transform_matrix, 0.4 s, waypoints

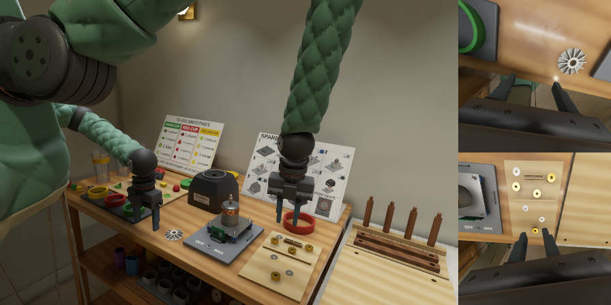R 333 -645 160, 1 0 -100, -2 -100 -1, 31. L 356 -203 48, 0 -1 -100, -29 -96 1, 74. Base. Camera -314 -654 524, 93 25 -28, 27 -96 3
right matrix: 1.000 -0.017 0.005 0.333 -0.017 -1.000 0.005 -0.645 0.005 -0.005 -1.000 0.160; gripper: 0.031
left matrix: 0.958 -0.286 -0.001 0.356 -0.286 -0.958 -0.007 -0.203 0.001 0.007 -1.000 0.048; gripper: 0.074
base: 0.000 0.000 0.000

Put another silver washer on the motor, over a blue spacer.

right matrix: 0.998 -0.059 -0.002 0.316 -0.059 -0.998 0.000 -0.666 -0.002 0.000 -1.000 0.056
left matrix: 0.958 -0.286 -0.002 0.356 -0.286 -0.958 -0.006 -0.204 0.000 0.007 -1.000 0.048
